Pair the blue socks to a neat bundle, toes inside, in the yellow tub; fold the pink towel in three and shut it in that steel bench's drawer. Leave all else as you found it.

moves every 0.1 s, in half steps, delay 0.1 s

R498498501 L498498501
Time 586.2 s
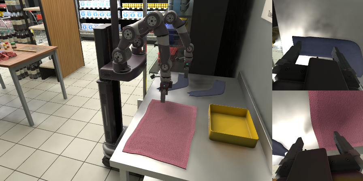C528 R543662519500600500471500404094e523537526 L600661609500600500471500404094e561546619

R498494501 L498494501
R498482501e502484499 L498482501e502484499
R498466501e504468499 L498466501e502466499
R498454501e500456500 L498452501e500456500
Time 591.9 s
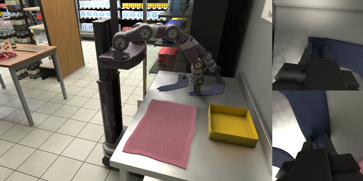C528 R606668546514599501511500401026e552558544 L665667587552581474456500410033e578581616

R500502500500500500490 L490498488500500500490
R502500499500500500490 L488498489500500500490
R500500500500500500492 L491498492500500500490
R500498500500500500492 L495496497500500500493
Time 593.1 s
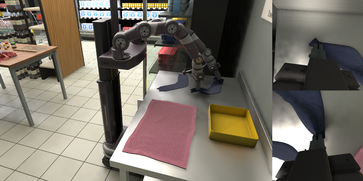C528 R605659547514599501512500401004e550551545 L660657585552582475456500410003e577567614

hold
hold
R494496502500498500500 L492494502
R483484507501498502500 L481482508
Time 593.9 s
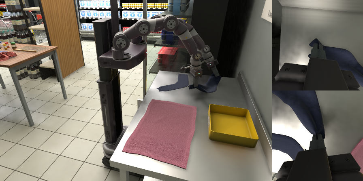C528 R596650551508600501517500401004e546540548 L650648590548585479460500408003e573551616

R422478532498490513500 L403482547509490524500
R419492530498490513500 L402496550510490528500
R417498531498490513500 L403502552511490530500
R417498531498490513500 L401504552512490532500
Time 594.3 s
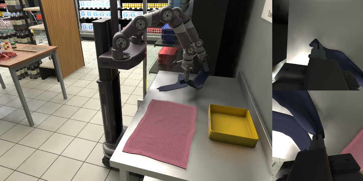C528 R579647558500600499524499403004e541532553 L629646601532594488467499406003e569537618

R417502529499490511500 L401506552512490532500
R420516526498490509500 L405518551511490530500
R428532524498490509500 L409536546510490526500
R437544521498492507500 L422548540506492521500
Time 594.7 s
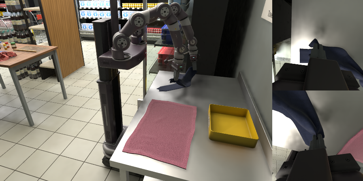C528 R564650563493600497530500405004e538530558 L611649610514599496473500404003e567533621

R447550518499494504500 L436554536505494517500
R454550514501494502500 L448552530504494513500
R461546508 L457546525503494510500
R470538505500496500500 L470538517502496506500
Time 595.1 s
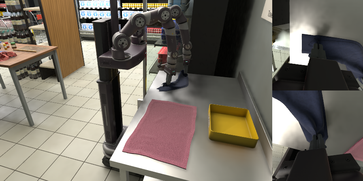C528 R552662566490599496534500406004e540538563 L597662618502600499478500402003e570540623

R482528501 L480530510
R489516499 L491514505
R496504499
hold
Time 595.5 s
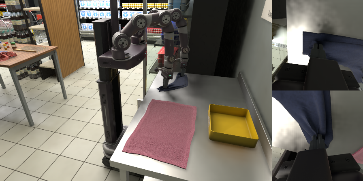C528 R550666567490599496536500407004e540541564 L595666620501600500479500402003e571543623

hold
R497502497502500499516 L500502506500500500516
R494504495500500500531 L502506514500500500530
R493504496500500500500 L503504516
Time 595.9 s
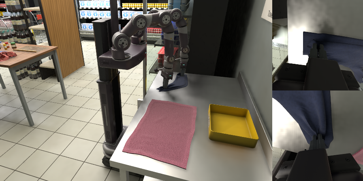C528 R549667566490599496536500407033e541541564 L595667621500600500479500402034e572544625

R493500498500500500516 L504500513500500500513
R493498498 L501498512
R493498498 L501498512
R495496497 L501494510
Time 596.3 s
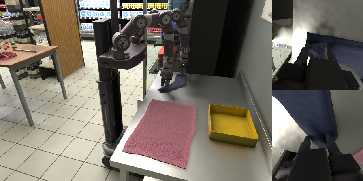C528 R548667566490599496536500407049e541541564 L596667624500600499479500402047e572544627

R500488500500502500512 L500486508
R514460506501512498500 L500452506
R529436512501524498500 L497424505502500499503
R536448514501532498500 L495434506
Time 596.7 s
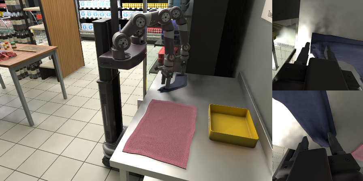C528 R553658568491600498524500403061e538535563 L596656626501600500479500402050e569536628

R536474514501536496500 L495458506
R538490516501536496500 L495472506
R538492516501536498500 L495478506500498500503
R533492513499536498500 L493482506
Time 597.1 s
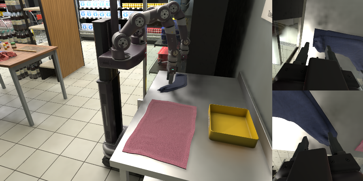C528 R561655571493600500499500400061e538534563 L596651628501600500479500402053e566530630

R531494512499536496500 L491482505
R529494512501536496500 L489484505500498500500
R528494510501536496500 L487486506500496500503
R526496509499538496500 L487488504
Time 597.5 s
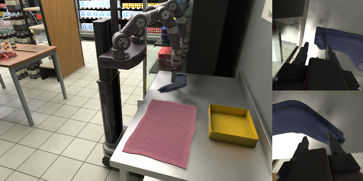C528 R567654574496600501471500404061e539535564 L594648629501600500481500402056e564527631

R524496510499536496500 L487492504500498500500
R524496510499536496500 L487494504
R521496508499536498500 L485494505500496500503
R519498507499536498500 L485494505
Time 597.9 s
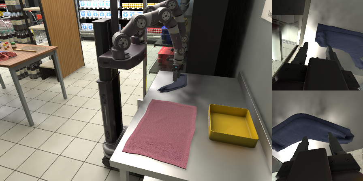C528 R573654576498600501445499416061e540536565 L591647630501600500483500401059e562525632

R514498504499534496500 L485496505500498500500
R511498503499528496500 L487496504500498500500
R507498502499520498500 L490496501
R502498501500510500500 L494498500
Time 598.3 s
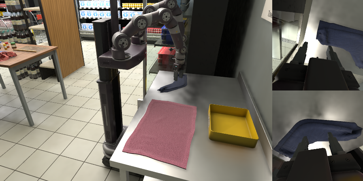C528 R576654578500600500428500431061e541538566 L589646631501600500484500401059e561524632

hold
hold
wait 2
L498498499500498500500
hold
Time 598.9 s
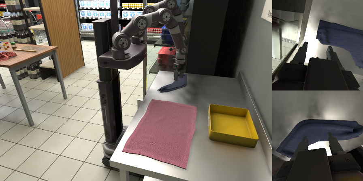C528 R576654578499600500428500431061e541538566 L589646631501600500485500401059e561524632

L499500496
hold
L498498499
hold
R496502499
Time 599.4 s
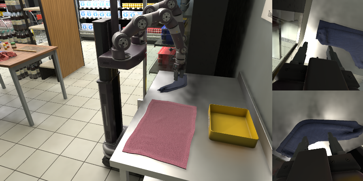C528 R576654578499600500428500431061e541538566 L589647631500600500485500401059e561525632

R489518499499498498500
R485534500499494498500
R484548501500492500500
R484556501500492500500
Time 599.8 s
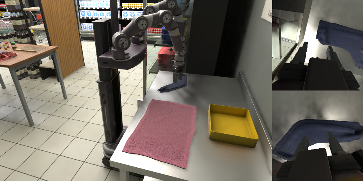C528 R574661578500600500430500428061e542543567 L589647631501600500485500401059e561525632

R488544501
R494524500502498499500
R498510499
R498506499500500500490
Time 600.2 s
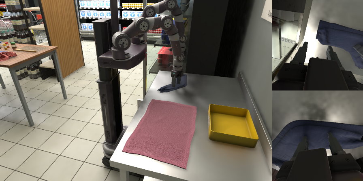C528 R573668578500600500432500427060e544548568 L589647631501600500485500401059e561524632

R498504499500500500490
R499504496500500500490
R499504496500500500490
R499504496500500500490
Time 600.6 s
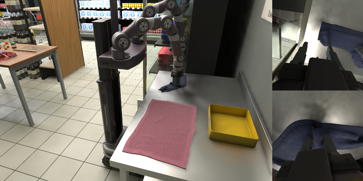C528 R573668578500600500432500426041e544548568 L589647631501600500485500401059e561525632

R500504494500500500490
R500504494500500500490
R499502496500500500490
R497502497500500500490
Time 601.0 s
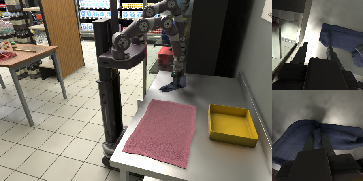C528 R574668578500600500432500426021e544548567 L589647631501600500485500401059e561525632

R498500499500500500490
R498496499500500500490
R498478499500500500494
R500460500500500500495
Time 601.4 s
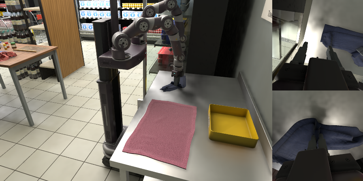C528 R574666577500600500432500426007e543546567 L589647631500600500485500401059e561525632

R500458500
R500468500
R498482499
hold
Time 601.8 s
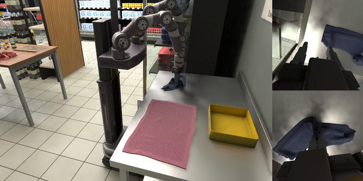C528 R574659578500600500432500426007e542541566 L589647631501600500485500401059e561525632

hold
hold
hold
R499486498
R499472498
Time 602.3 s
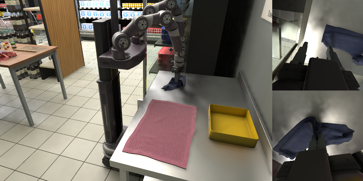C528 R574658578500600500432500426007e541540566 L589647631500600500485500401059e561525632

R501460496499498498500
R504448493498496499500
R507432488498494499500
R511420482497494497500
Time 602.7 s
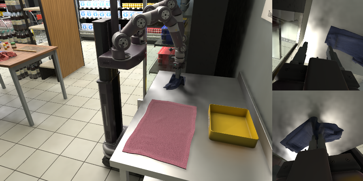C528 R576647576501600499435500424007e538532564 L589647631500600500485500401059e561525632

R516410476494494495500
R523402470494492493500
R528398460493492492500
R532404453491492490500
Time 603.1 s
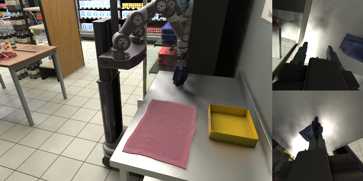C528 R582624569508600495439501420007e530519559 L589647631500600500485500401059e561525632

R538412445490492488500
R541418436488490487500
R545428426488490487500
R545436418489490484500
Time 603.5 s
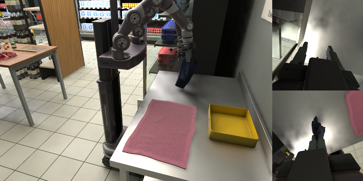C528 R590609556517598489445500417007e525512553 L589647631500600500485500401059e561525632

R544446410489490484500
R543454406489488484500
R544462401489488484500
R540468396491488484500
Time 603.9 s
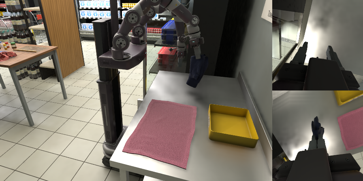C528 R601599536529594484452500412007e523510545 L589647631501600500485500401059e561525632

R537474393491488484500
R535478392492490486500
R530480391492490488500
R526484390494492487500
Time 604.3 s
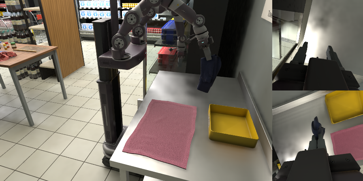C528 R610593510540590483460500408007e524511535 L589647631501600500485500401059e561525632

R523486389494492487500
R521488387494494487500
R517494389495496489500
R515498389495496489500
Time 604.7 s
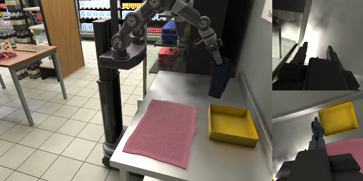C528 R614592489547586482464500407007e526516523 L589647631501600500485500401059e561524632

R510502386495498491500
R506508388495498491500
R502514389496498493500
R499518390496500493500
